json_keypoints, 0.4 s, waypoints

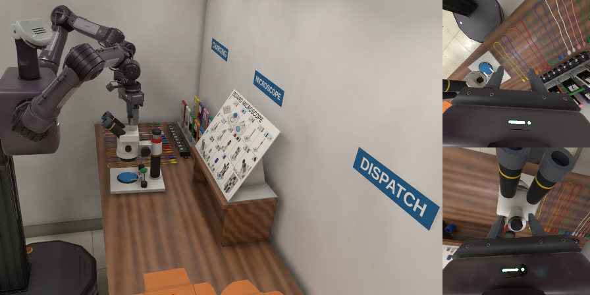R 424 -41 305, 3 -1 -100, -26 96 -1, 52. L 417 202 326, -1 0 -100, 67 74 0, 54. Base. Camera 256 -1502 942, 33 83 -45, 94 -31 11
{"right": {"points": [420.7, -39.8, 425.1, 433.4, -75.2, 305.5, 414.5, -5.8, 304.7]}, "left": {"points": [418.4, 201.5, 446.0, 442.4, 229.0, 325.9, 392.5, 174.3, 326.2]}, "base": [0.0, 0.0, 0.000]}

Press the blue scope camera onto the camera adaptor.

{"right": {"points": [431.1, -61.2, 471.2, 448.4, -98.2, 352.8, 426.0, -29.9, 350.0]}, "left": {"points": [418.1, 201.7, 446.0, 442.1, 229.3, 325.9, 392.3, 174.7, 326.1]}}
